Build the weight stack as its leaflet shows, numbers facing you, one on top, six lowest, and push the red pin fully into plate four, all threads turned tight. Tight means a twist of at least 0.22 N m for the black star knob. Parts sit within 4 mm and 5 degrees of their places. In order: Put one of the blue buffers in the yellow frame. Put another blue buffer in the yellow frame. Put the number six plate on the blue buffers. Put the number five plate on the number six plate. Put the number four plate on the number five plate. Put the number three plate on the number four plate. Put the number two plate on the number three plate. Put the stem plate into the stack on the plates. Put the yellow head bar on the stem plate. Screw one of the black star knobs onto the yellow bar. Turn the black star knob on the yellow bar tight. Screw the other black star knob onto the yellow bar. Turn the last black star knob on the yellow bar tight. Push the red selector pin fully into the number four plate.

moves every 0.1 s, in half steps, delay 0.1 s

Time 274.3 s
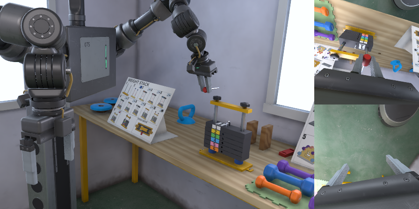C514 R445574396500600500535500594110e386488400 L553557538528593525434499576022e520464577

L489536416500502498500
L492554434
L496574458
L499590478498500500500
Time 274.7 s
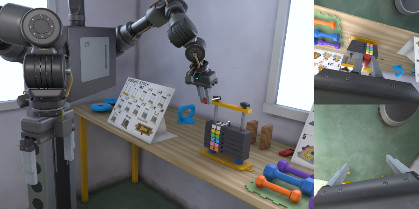C514 R444574396500600500535500594110e386488400 L551566521529592525435499576022e515473559

L500600492
L500600500
L500598502
L500596500e522580493
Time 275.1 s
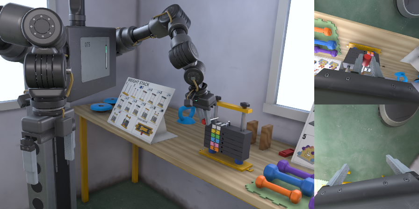C514 R445574396500600500535500594110e386488400 L551586520528593525435500576022e519487554

L500590500e522584497
L502582502e516574499
L506570506
L506558508
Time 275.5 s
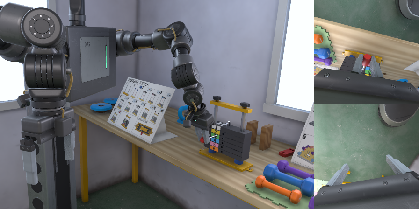C514 R445574396500600500535500594110e386488400 L551605520528593525435500576022e523504552

L510542510e510544508
L512530512500502500500e515536515
L517518515e511522514
L517510515e508508512
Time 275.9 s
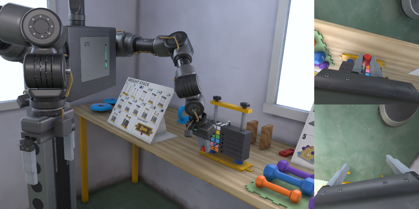C514 R445574396500600500535500594110e386488400 L554613522528593524435500576022e525513553

L515502513e508498512
L510500512
L508498508
hold
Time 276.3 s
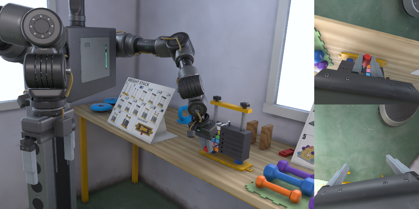C514 R445574396500600500535500594110e386488400 L557614524529593524436500576022e526514556

L502500502
hold
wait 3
L502500504
L506498506
